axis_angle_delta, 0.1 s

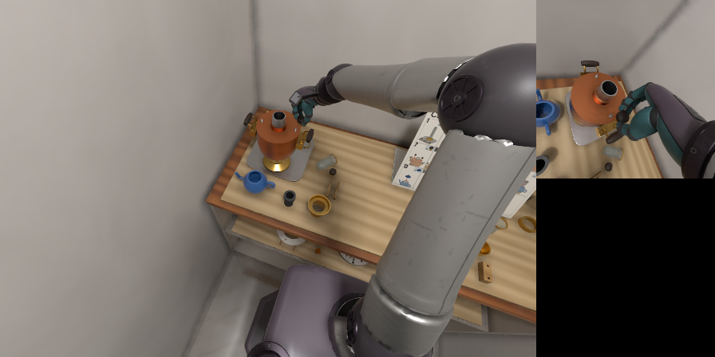R 567 278 289, -3 2 -100, 73 68 0, 20, tips 14 27 124, 24 62 125, 6 62 125, -10 43 56, -22 42 50. Base. Camera 6 179 858, 48 18 -86, 35 -94 0

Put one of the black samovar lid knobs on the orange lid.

position: 0.1 1.4 -1.6; rotation: -0.33 -0.92 -0.23 0.2; gripper: 0.5; thumb: 0.2 1.5 -0.3; index: -0.1 -1.0 -0.3; middle: 0.0 -0.6 -0.2; ring: 0.0 0.0 0.0; little: 0.1 -0.1 0.0
base: 0.0 0.0 0.0
